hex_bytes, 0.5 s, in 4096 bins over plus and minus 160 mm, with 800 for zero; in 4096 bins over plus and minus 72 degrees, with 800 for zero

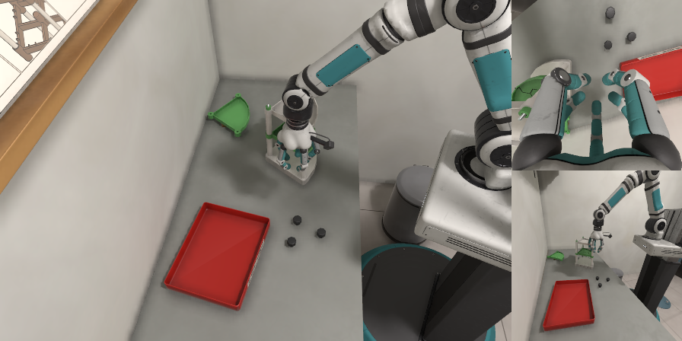R 74 853 747, 0 100 0, -100 0 -3, 41, tips 0 -28 146, 27 -8 147, 17 23 146, -17 23 147, -27 -9 147. Base. Camera 1110, -4 77 64, 100 5 0

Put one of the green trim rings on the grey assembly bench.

24C73F51F800800800BDE800800800800800800800800800800800800800800800800800800
